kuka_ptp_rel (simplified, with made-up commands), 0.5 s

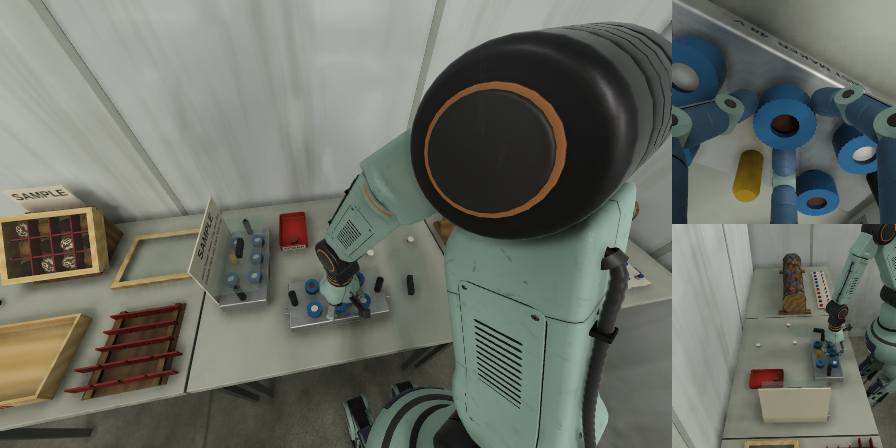R joints -20 15 135 -7 23 -56, 298 115 890, -1 0 -100, 13 99 0, 40, tips 0 -28 147, 25 14 147, -24 14 147. Torso joints 272. Base. Camera 48 190 1519, 63 -17 -75, -25 -97 0

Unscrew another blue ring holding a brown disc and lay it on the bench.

PTP_REL {A1 -0.14, A2 -2.54, A3 -0.02, A4 0.71, A5 2.33, A6 -44.72}
GRIP(21.1)
SET_thumb({thumb_x 0.0, thumb_y 13.0, thumb_z -6.0})
SET_index({index_x -16.9, index_y -9.2, index_z -8.1})
SET_middle({middle_x 17.1, middle_y -9.3, middle_z -8.9})
